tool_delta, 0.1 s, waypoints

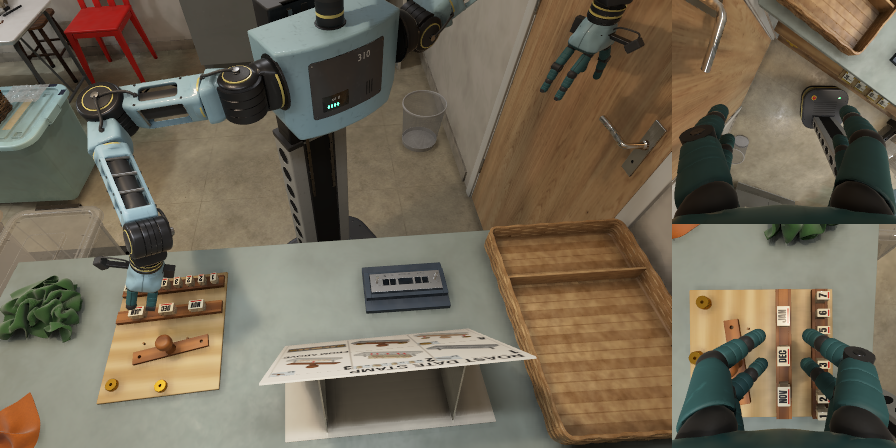R -456 748 390, -42 91 -4, -11 -1 99, 37, tips 19 -27 131, 19 27 131, -19 27 131, -19 -27 131. L 505 515 778, 0 100 0, -84 0 -55, 112, tips 19 66 131, 19 -66 131, -19 -66 131, -19 66 131. Base. Camera 863, -4 80 60, 100 5 0

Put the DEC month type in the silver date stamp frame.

R492500518501499500499t500500500i500500500m500500500r500500500 L500499500 B500500500
